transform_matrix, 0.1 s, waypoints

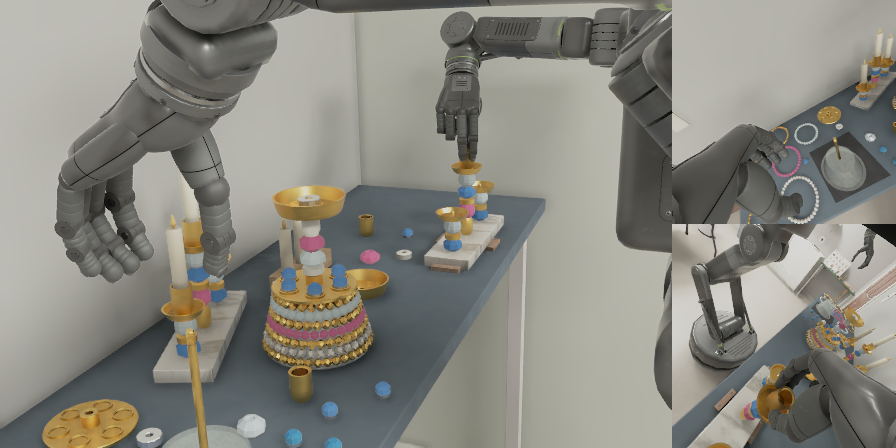R 381 -520 180, 0 0 -100, -20 98 0, 27, tips 15 25 124, 23 66 125, 7 68 125, -10 40 67, -21 39 60. L 328 434 336, 0 -20 -98, -100 0 0, 47, tips 15 -16 124, 21 -78 126, 4 -78 125, -12 -78 122, -27 -80 109. Base. Camera 13 841 518, 40 -86 -32, -91 -41 -5
right matrix: -0.980 -0.201 -0.004 0.381 -0.201 0.980 0.003 -0.520 0.003 0.003 -1.000 0.180; gripper: 0.027; thumb: 0.015 0.025 0.124; index: 0.023 0.066 0.125; middle: 0.007 0.068 0.125; ring: -0.010 0.040 0.067; little: -0.021 0.039 0.060
left matrix: -0.002 -1.000 0.004 0.328 -0.980 0.001 -0.198 0.434 0.198 -0.004 -0.980 0.336; gripper: 0.047; thumb: 0.015 -0.016 0.124; index: 0.021 -0.078 0.126; middle: 0.004 -0.078 0.125; ring: -0.012 -0.078 0.122; little: -0.027 -0.080 0.109
base: 0.000 0.000 0.000

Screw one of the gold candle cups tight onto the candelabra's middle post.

right matrix: -0.798 0.602 -0.003 0.381 0.602 0.798 -0.004 -0.520 0.000 -0.005 -1.000 0.179; gripper: 0.007; thumb: 0.017 0.046 0.118; index: 0.022 0.057 0.122; middle: 0.006 0.058 0.121; ring: -0.010 0.040 0.061; little: -0.020 0.039 0.055
left matrix: -0.002 -1.000 0.004 0.327 -0.980 0.001 -0.198 0.434 0.198 -0.005 -0.980 0.337; gripper: 0.048; thumb: 0.015 -0.015 0.124
